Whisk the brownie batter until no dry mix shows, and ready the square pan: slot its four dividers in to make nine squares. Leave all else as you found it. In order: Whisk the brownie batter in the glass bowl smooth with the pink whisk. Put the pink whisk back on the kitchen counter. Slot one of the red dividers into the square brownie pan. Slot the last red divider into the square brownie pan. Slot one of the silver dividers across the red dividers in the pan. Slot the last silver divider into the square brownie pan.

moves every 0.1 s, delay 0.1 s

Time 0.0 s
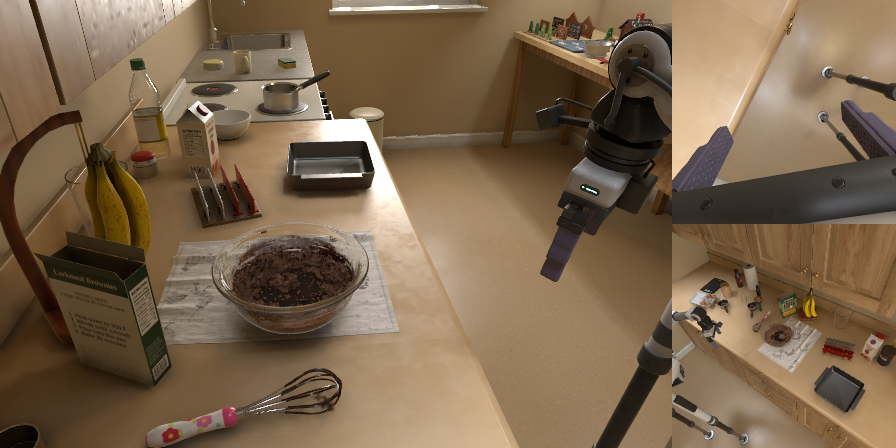C530 R572584376493599513567495574110e617561297

hold
B504498500
B514492500
B528484500
B540477500
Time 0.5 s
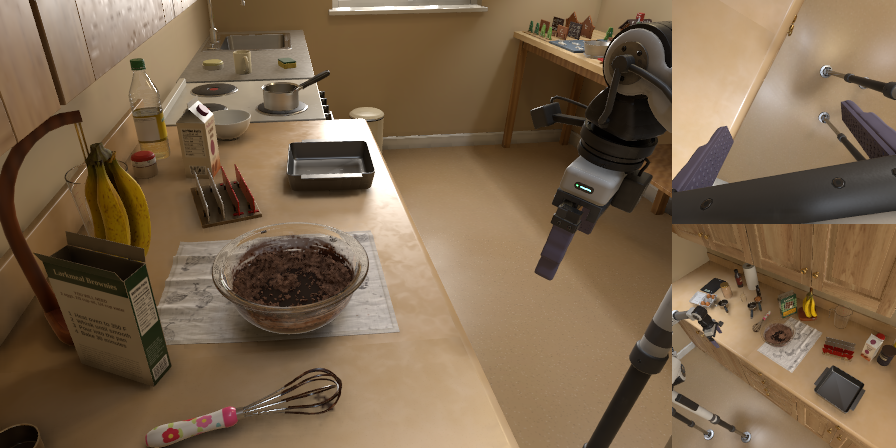C530 R567583376492599513567495574110e611561297

B548472500
B550471500
B548472500
B541476499
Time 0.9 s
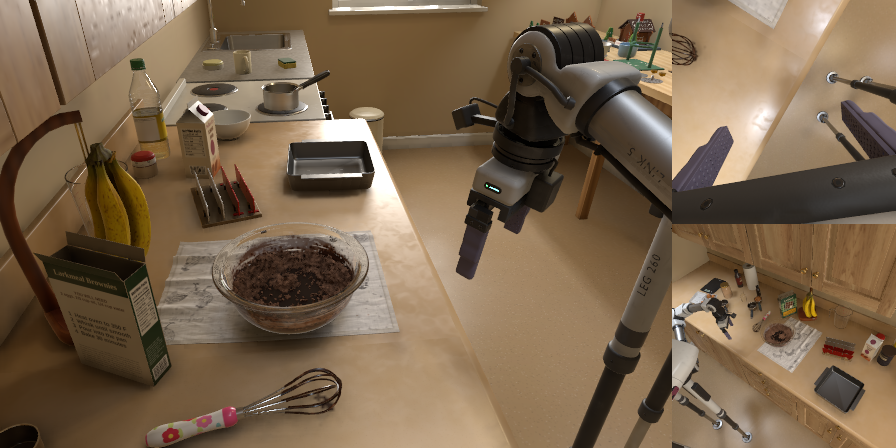C530 R542584378493599513567495574110e587561298

B531482499
B517491500
hold
hold
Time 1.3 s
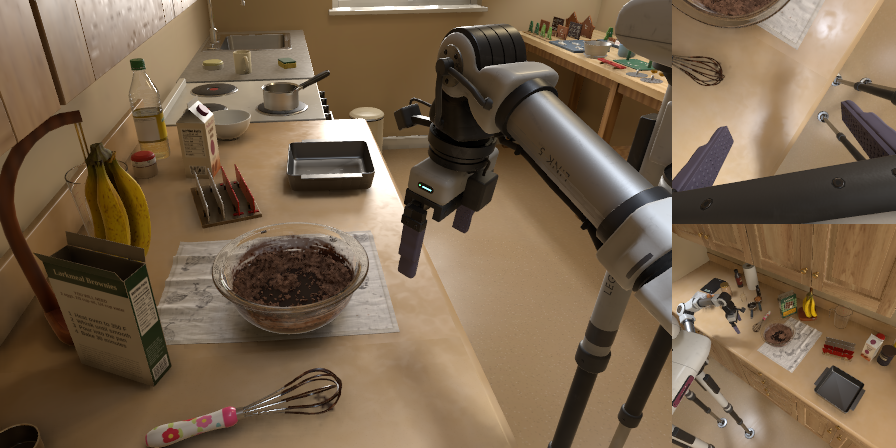C530 R531584378493599513567495574110e577561299

hold
hold
hold
hold
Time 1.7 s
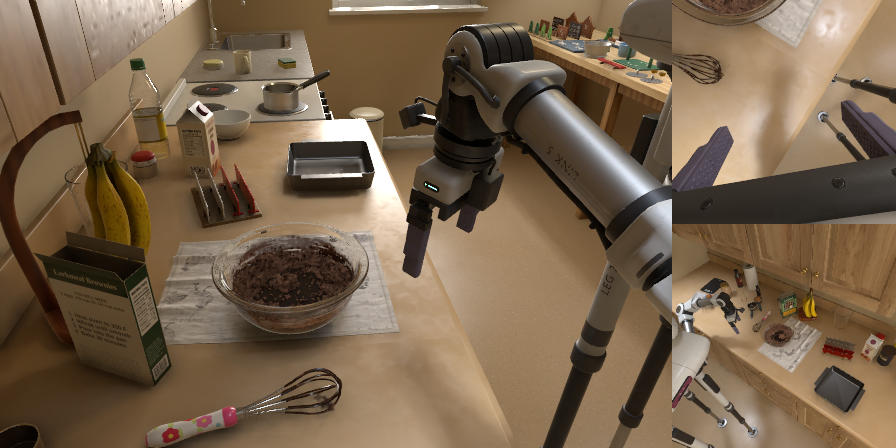C530 R533584378493599513567495574110e578561299

hold
R492502498500497500460e506491500
R482504494500494500460e509483502
R467506489499489501460e503485504
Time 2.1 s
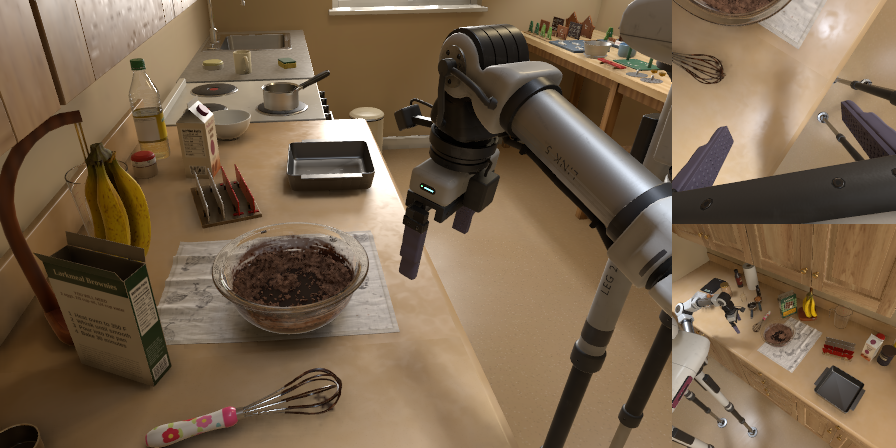C530 R530584378493599513565495576110e578560299

R454509484499484501500
R444512481498480501460
R440514479498479502468e479502510
R440515479498479503500e476508510
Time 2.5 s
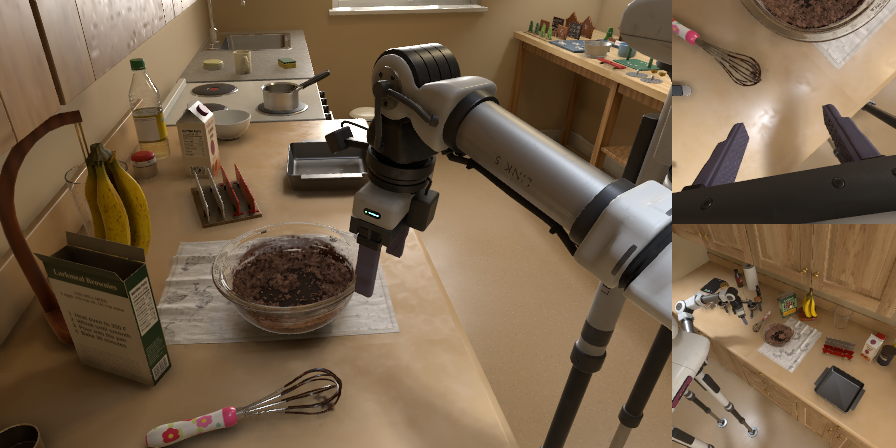C530 R508589370489599508542497591068e574556303

R440518480499478503500
R441521480499478503500
R442523480499478503500
R443526480499479504500
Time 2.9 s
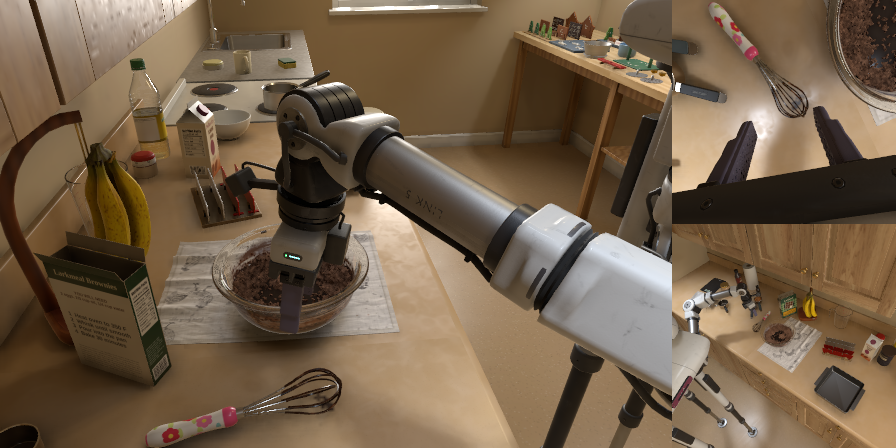C530 R487597362486599503516499599058e566558307

R444527481499479504500
R446527482500479504500
R451525484500481504500
R464519488500486503500
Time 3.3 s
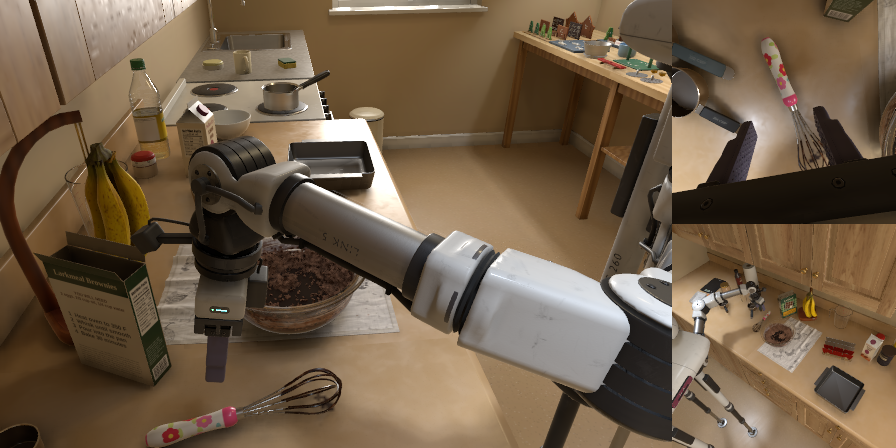C530 R464609354482598497486500599058e555561314

R477512493500491502500
R489505497
R496502499
hold
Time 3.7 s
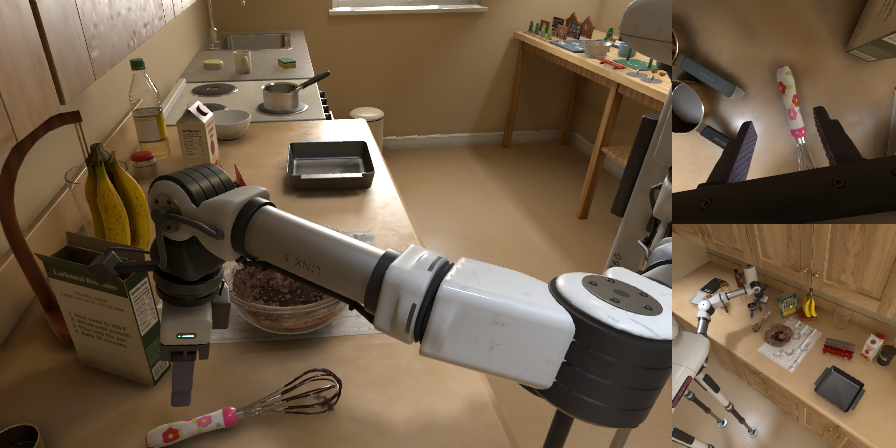C530 R456613352480598495475500597058e549564319

hold
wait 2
R501508502500499500500
R503518504
R505532506500498500500
